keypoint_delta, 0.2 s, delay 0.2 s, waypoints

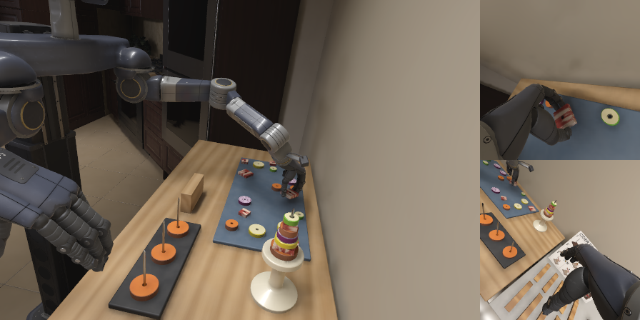R -199 270 269, 0 100 1, 98 0 18, 96, tips 15 -12 123, 21 106 124, 4 106 125, -13 107 122, -28 104 102. L 237 485 848, 0 100 0, -78 0 -62, 43, tips 15 -14 124, 24 -72 126, 6 -73 125, -10 -40 66, -22 -39 60. Base. Camera 542, 5 42 91, 99 -12 0

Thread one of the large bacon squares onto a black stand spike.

R500499499 L449451444512499516490499486t501488499i499503499m500505499r500500495l501499495 B500500500
